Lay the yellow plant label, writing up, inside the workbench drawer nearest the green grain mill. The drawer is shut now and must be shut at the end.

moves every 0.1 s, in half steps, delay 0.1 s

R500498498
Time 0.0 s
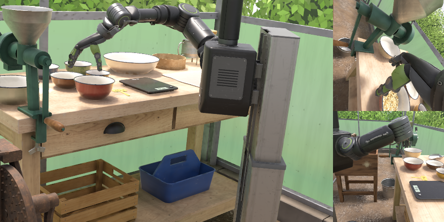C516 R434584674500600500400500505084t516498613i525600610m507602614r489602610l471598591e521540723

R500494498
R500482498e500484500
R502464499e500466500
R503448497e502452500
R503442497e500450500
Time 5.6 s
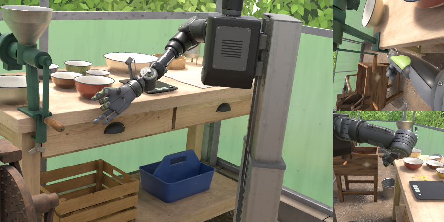C516 R456612647459495409439576524000t551588569i522538592m505542596r484625596l463610581e529555732

R534584532460568468500
R529580544463572473500
R527580553464574477500
R525576561468576480500e494558474
R523574567469578484500e500558473
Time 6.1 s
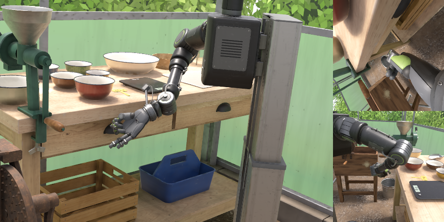C516 R463633658413487452474594521000t551588569i522538592m505542596r484625596l463610581e525568727

R524572571472580487500e501556471
R526570574474582488500e499554467
R528564572478582491500
R529560570479582493500
R528554564481576494500
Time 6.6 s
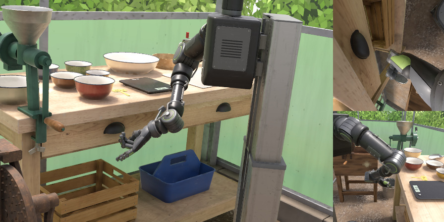C516 R469650678402492519494599509000t551588569i522538592m505542596r484625596l463610581e526580720

R524544555485564494500
R517532541491550496500
R512520527494534499500e509516488
R507510514496520499500e512512494
R505504505
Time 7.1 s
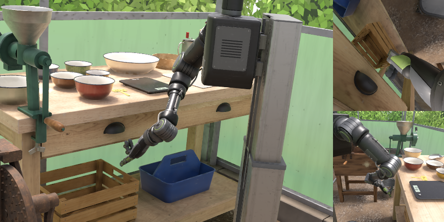C516 R474659690420499560499600501000t551588569i522538592m505542596r484625596l463610581e527586716

R500500500
hold
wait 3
R498500500
hold
hold
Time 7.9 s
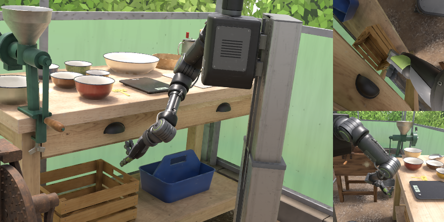C516 R474659691421499561499600500000t551588569i522538592m505542596r484625596l463610581e527586716

hold
R483502510
R465504527
R451502542e502490511
R452500546e509492512
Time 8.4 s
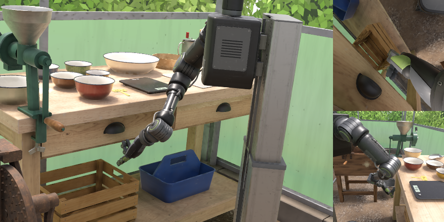C516 R468660695421499561499600500000t551588569i522538592m505542596r484625596l463610581e526585716

R459500546e513494513
R464498541e510494511
R472498532e509496506
R478494524e509496506
R489488514e511496507
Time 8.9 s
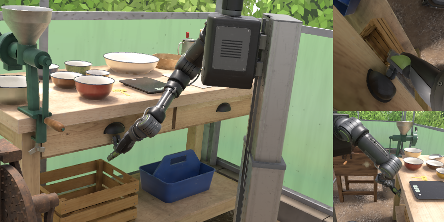C516 R460660704421499561499600500000t551588569i522538592m505542596r484625596l463610581e529584718

R495478505e514496509
R495468503500500500500e514494511
R498466501m499500501e514494511
R500472498
R504480493
